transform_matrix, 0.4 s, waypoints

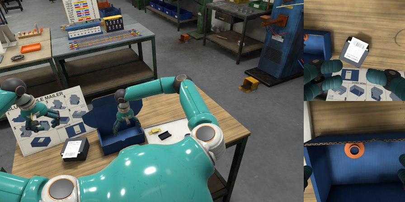R 490 -58 936, 7 1 -100, 1 100 1, 125, tips 0 -70 147, 12 71 147, -12 71 147. L 411 280 1163, 17 -13 -98, 1 99 -14, 29, tips 0 23 130, 12 -23 131, -12 -23 131. Base. Camera -358 86 1739, 76 -27 -59, -39 -92 -7
right matrix: -0.998 0.007 0.067 0.490 0.008 1.000 0.008 -0.058 -0.067 0.008 -0.998 0.936; gripper: 0.125; thumb: 0.000 -0.070 0.147; index: 0.012 0.071 0.147; middle: -0.012 0.071 0.147
left matrix: -0.985 0.008 0.173 0.411 -0.015 0.991 -0.134 0.280 -0.172 -0.135 -0.976 1.163; gripper: 0.029; thumb: 0.000 0.023 0.130; index: 0.012 -0.023 0.131; middle: -0.012 -0.023 0.131
base: 0.000 0.000 0.000

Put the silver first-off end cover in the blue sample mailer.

right matrix: -0.998 0.007 0.067 0.490 0.008 1.000 0.008 -0.058 -0.067 0.008 -0.998 0.935; gripper: 0.126; thumb: 0.000 -0.075 0.145; index: 0.012 0.074 0.147; middle: -0.012 0.073 0.147
left matrix: -0.985 0.008 0.172 0.411 -0.015 0.991 -0.134 0.280 -0.172 -0.135 -0.976 1.163; gripper: 0.056; thumb: 0.000 0.044 0.145; index: 0.012 -0.045 0.146; middle: -0.012 -0.045 0.146
